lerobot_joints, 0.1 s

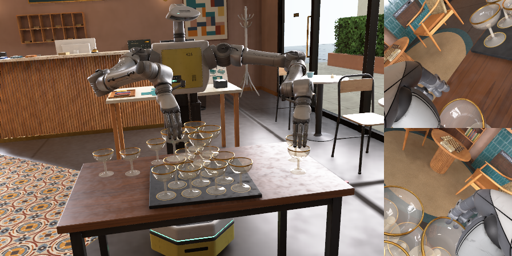R joints 69 40 -49 76 -128 73 -142, 762 -105 255, 0 0 -100, 99 13 0, 81, tips 11 3 134, 25 99 136, 7 101 135, -11 98 131. L joints 46 75 -59 99 73 -39 13, 675 418 144, 0 0 -100, -90 43 0, 103, tips 9 9 133, 25 -110 136, 7 -111 135, -11 -111 131. Torso joints 703. Base. Camera 1973 -175 609, -96 11 -27, 13 99 -6
{"right_j1.pos": 69.3, "right_j2.pos": 40.0, "right_j3.pos": -48.8, "right_j4.pos": 76.1, "right_j5.pos": -127.7, "right_j6.pos": 73.0, "right_j7.pos": -142.3, "right_grip.pos": 78, "right_thumb_x.pos": 10.8, "right_thumb_y.pos": 3.1, "right_thumb_z.pos": 133.7, "right_index_x.pos": 25.3, "right_index_y.pos": 99.0, "right_index_z.pos": 135.7, "right_middle_x.pos": 6.8, "right_middle_y.pos": 101.2, "right_middle_z.pos": 135.3, "right_ring_x.pos": -11.0, "right_ring_y.pos": 97.7, "right_ring_z.pos": 131.0, "left_j1.pos": 45.5, "left_j2.pos": 75.1, "left_j3.pos": -59.0, "left_j4.pos": 99.3, "left_j5.pos": 73.1, "left_j6.pos": -38.8, "left_j7.pos": 12.7, "left_grip.pos": 99, "left_thumb_x.pos": 8.9, "left_thumb_y.pos": 8.8, "left_thumb_z.pos": 133.4, "left_index_x.pos": 25.1, "left_index_y.pos": -109.8, "left_index_z.pos": 135.7, "left_middle_x.pos": 6.7, "left_middle_y.pos": -110.8, "left_middle_z.pos": 135.2, "left_ring_x.pos": -11.3, "left_ring_y.pos": -111.1, "left_ring_z.pos": 131.3, "t1.pos": 703.1, "forward.pos": 0.0, "left.pos": 0.0, "turn_left.pos": 0.0}

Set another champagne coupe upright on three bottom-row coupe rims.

{"right_j1.pos": 68.5, "right_j2.pos": 39.6, "right_j3.pos": -49.3, "right_j4.pos": 76.0, "right_j5.pos": -128.3, "right_j6.pos": 72.0, "right_j7.pos": -142.0, "right_grip.pos": 63, "right_thumb_x.pos": 9.8, "right_thumb_y.pos": 21.1, "right_thumb_z.pos": 133.7, "right_index_x.pos": 23.4, "right_index_y.pos": 91.1, "right_index_z.pos": 135.7, "right_middle_x.pos": 6.6, "right_middle_y.pos": 95.6, "right_middle_z.pos": 135.3, "right_ring_x.pos": -10.6, "right_ring_y.pos": 93.8, "right_ring_z.pos": 131.1, "left_j1.pos": 44.2, "left_j2.pos": 73.7, "left_j3.pos": -59.3, "left_j4.pos": 98.0, "left_j5.pos": 71.8, "left_j6.pos": -37.4, "left_j7.pos": 12.4, "left_grip.pos": 99, "left_thumb_x.pos": 9.3, "left_thumb_y.pos": 8.5, "left_thumb_z.pos": 133.4, "left_index_x.pos": 25.3, "left_index_y.pos": -111.0, "left_index_z.pos": 135.6, "left_middle_x.pos": 6.7, "left_middle_y.pos": -111.2, "left_middle_z.pos": 135.2, "left_ring_x.pos": -11.1, "left_ring_y.pos": -111.9, "left_ring_z.pos": 131.2, "t1.pos": 703.0, "forward.pos": 0.0, "left.pos": 0.0, "turn_left.pos": 0.0}
